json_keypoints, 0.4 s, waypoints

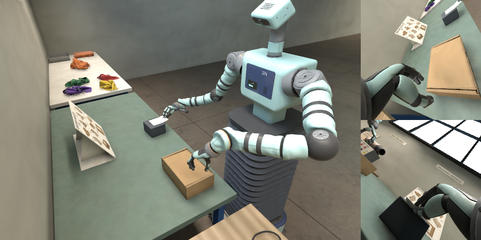R 407 -487 865, 72 38 -58, 51 26 82, 0, tips 13 35 104, 18 45 105, 3 45 105. L 482 151 952, 0 0 -100, -74 67 0, 41, tips 13 -13 104, 17 -67 105, 4 -66 105. Base. Camera 806 742 1576, -33 -80 -50, -91 40 -4
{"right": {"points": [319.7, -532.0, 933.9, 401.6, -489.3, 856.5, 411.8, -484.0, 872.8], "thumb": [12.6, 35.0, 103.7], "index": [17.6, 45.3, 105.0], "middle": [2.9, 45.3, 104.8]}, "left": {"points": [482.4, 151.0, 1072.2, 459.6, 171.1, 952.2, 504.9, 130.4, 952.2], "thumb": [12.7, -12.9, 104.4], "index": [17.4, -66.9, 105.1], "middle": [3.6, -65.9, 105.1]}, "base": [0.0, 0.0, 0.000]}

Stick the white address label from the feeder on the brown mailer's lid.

{"right": {"points": [286.8, -537.9, 958.7, 368.7, -495.1, 881.5, 378.9, -489.8, 897.9], "thumb": [13.9, 47.0, 98.7], "index": [16.8, 35.0, 100.7], "middle": [3.6, 39.4, 102.9]}, "left": {"points": [480.0, 150.4, 1073.3, 460.9, 167.1, 953.2, 499.6, 132.9, 953.4], "thumb": [12.7, -16.5, 104.3], "index": [17.4, -61.5, 105.3], "middle": [3.6, -62.2, 105.0]}, "base": [-0.3, 0.2, -0.001]}
